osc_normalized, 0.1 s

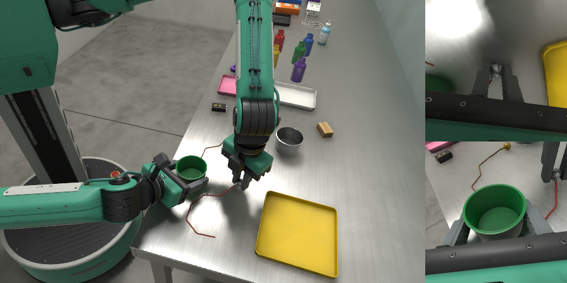R 474 373 27, -32 87 -38, 94 34 -1, 72. L 549 472 26, 0 -1 -100, 95 31 0, 18. Camera 894 187 597, -62 35 -71, 44 90 6

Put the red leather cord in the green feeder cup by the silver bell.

[0.000, 0.000, 0.000, 0.000, 0.000, 0.000, -0.19, -0.007, 0.000, 0.076, 0.000, 0.000, 0.000, 1.00]
